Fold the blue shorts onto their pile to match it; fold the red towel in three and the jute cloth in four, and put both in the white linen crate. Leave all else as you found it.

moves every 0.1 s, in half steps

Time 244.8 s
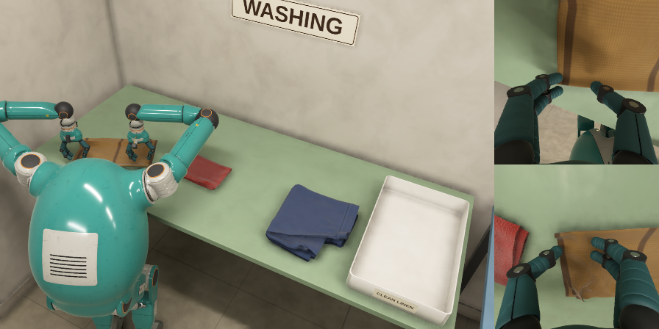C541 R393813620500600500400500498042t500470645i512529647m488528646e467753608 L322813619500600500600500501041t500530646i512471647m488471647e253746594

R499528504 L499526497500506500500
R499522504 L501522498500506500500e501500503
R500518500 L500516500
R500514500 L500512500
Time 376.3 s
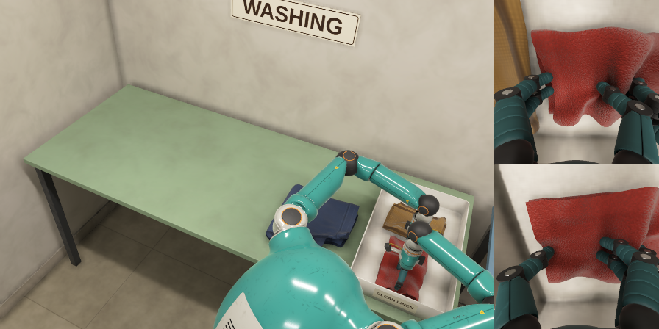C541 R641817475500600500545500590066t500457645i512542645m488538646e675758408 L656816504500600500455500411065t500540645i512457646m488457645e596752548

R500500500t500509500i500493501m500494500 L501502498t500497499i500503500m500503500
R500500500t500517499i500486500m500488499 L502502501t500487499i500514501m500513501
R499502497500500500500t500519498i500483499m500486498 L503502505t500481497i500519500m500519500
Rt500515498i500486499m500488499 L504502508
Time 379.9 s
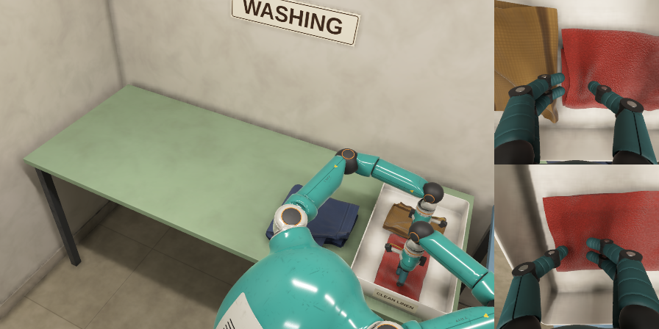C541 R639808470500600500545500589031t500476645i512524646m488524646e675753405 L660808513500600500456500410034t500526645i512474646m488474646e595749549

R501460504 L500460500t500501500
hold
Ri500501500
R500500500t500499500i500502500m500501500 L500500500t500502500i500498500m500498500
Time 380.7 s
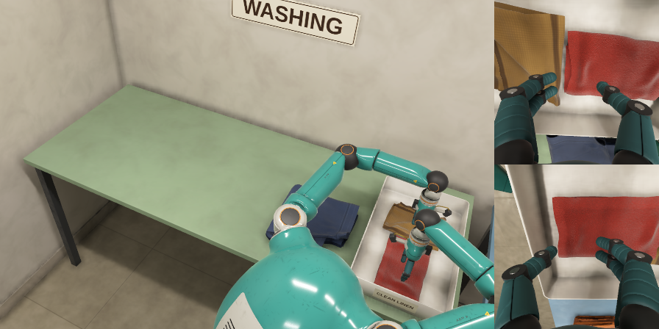C541 R639797470500600500540500592058t500461646i512537647m488537647e674748404 L660797513500600500460500408060t500540646i512462647m488462646e594744547

R511452491500484500500t500472500i500528500m500528500 L487452506500486500500t500527500i500474500m500476500
R512458489501484498500t500476499i500520500m500520500 L487458508501484498500t500522500i500480500m500477500
R515462486500482494500t500483499i500515500m500514500 L482462509501482496500t500513500i500487500m500484500
R517466480501480492500t500493499i500508499m500508499 L478466510502480494500i500492500
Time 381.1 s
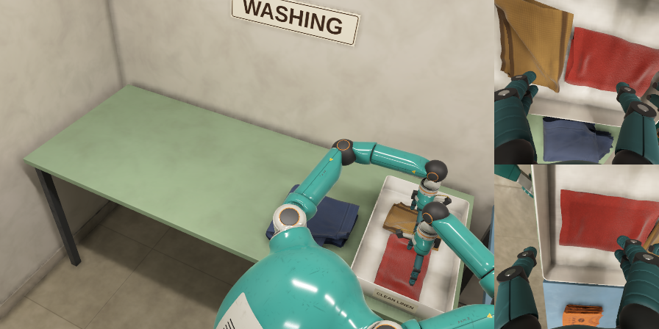C541 R642786467502600500527499596126t500427646i512570647m488569647e673744401 L656786515502600500473501404125t500572646i512430647m488429647e590739549

R519468475501478492500e495474469 L473468512501478492500t500503500
R521468467501476490500e491462457 L467468517501476490500i500498500
R524468459501478490500e494472448 L460468519502476492500
R528470452501478492500e498488442 L455470521502478492500
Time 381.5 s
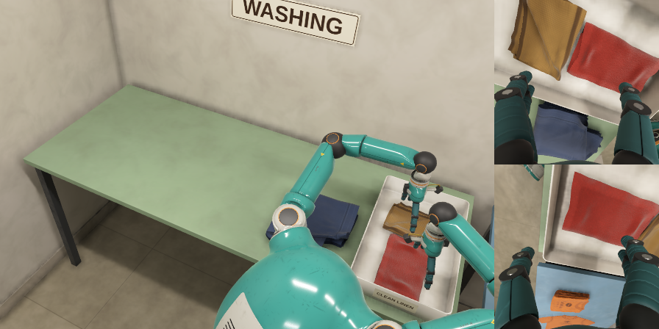C541 R647779460509600503510496599126t500425645i512574647m488573647e672738393 L649779518509600503490504401126t500575646i512426647m488426647e581735553

R532474447501478492500e493484432 L452472524501478492500
R534476442501476490500e488482420 L447474527501476490500
R536476436501476490500e487492418 L442474529503476490500
R540478431501478490500e488506416 L438478530502478492500
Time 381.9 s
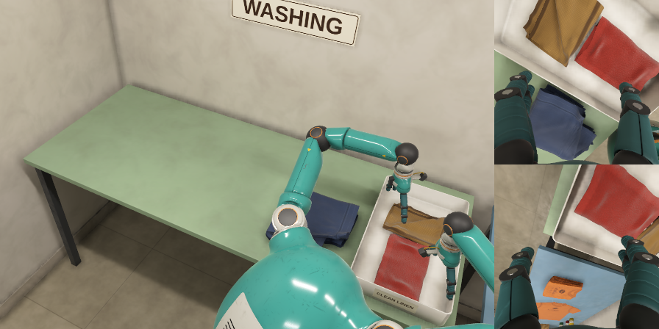C541 R655773448515599506492495600126t500425645i512574647m488573647e670735376 L638773524516599506508505400126t500575646i512426647m488426647e567733559

R543482426501478492500e483512410 L435482531501478492500
R547486421501478492500 L430484534501478492500
R549490415501478490500 L425486536502478492500
R550492413501476490500 L422490538502478492500
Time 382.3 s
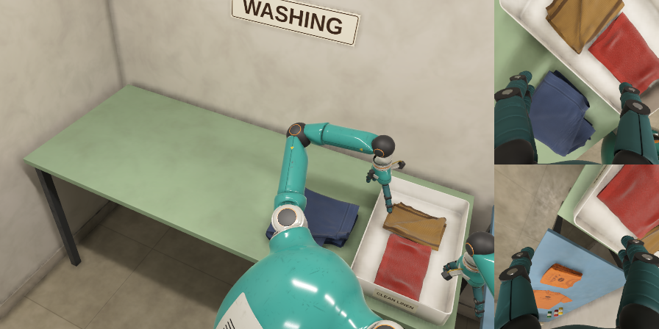C541 R666770430521597511475494597126t500425645i512574647m488573647e665739355 L622770531521597511525505403126t500575646i512426647m488426647e550734563

R535496438500484494500 L444496528500484494500
R514498475499494497500 L477500511
L499500504499498502500
L502500501
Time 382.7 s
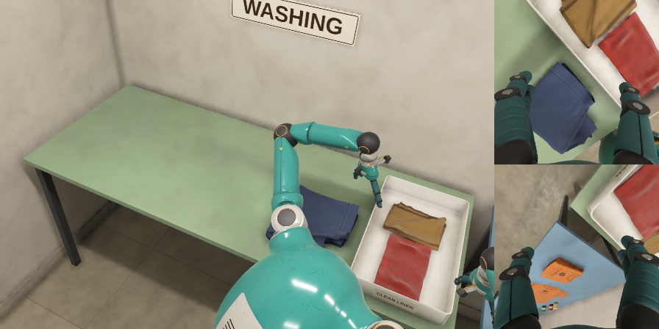C541 R670769422522597513468495595126t500425645i512574647m488573647e661741346 L615769535523596512532504405126t500575646i512426647m488426647e542736565

R500500500
hold
hold
hold
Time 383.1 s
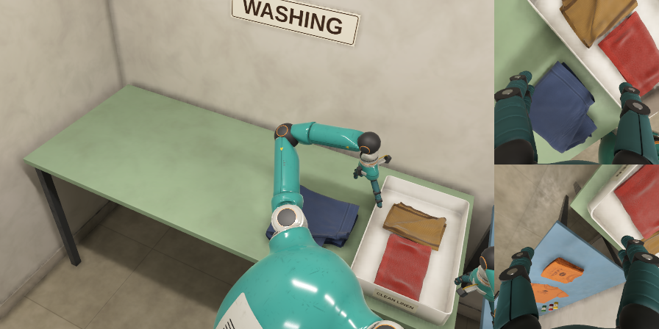C541 R670769422523597512468495595126t500425645i512574647m488573647e661741346 L615769534523597512532504405126t500575646i512426647m488426647e542736565

hold
hold
hold
hold
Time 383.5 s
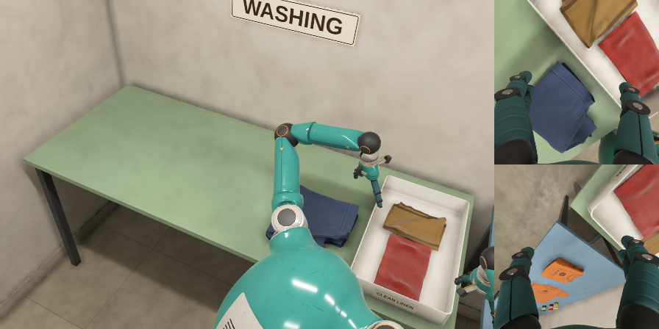C541 R670769422523597512468495595126t500425645i512574647m488573647e661741346 L615769535523597512532504405126t500575646i512426647m488426647e542736565

hold
hold
hold
hold
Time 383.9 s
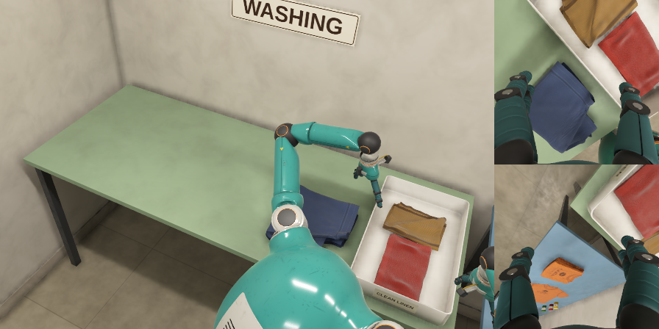C541 R670769422523597512468495595126t500425645i512574647m488573647e661741346 L615769535523597512532504405126t500575646i512426647m488426647e542736565

done
